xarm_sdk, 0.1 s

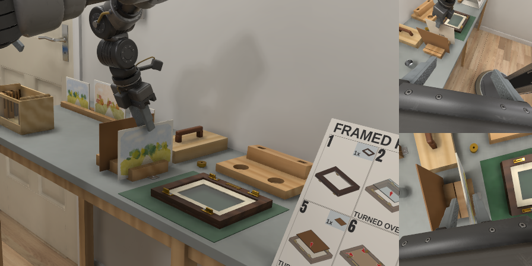R 627 -227 136, 39 -15 -91, -37 -93 0, 30. L 506 124 303, -7 -81 -58, -98 15 -9, 110. Camera -574 -896 525, 88 38 -29, 41 -91 4
right.set_servo_cartesian([627.3, -226.6, 136.1, -179.8, -24.9, -21.8])
right.set_gripper_position(228)
left.set_servo_cartesian([506.4, 124.3, 302.9, -171.2, -53.8, -106.0])
left.set_gripper_position(850)

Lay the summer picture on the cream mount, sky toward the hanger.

right.set_servo_cartesian([630.0, -228.2, 128.9, -179.8, -24.9, -21.3])
right.set_gripper_position(0)
left.set_servo_cartesian([506.0, 124.6, 302.8, -171.2, -53.8, -106.1])
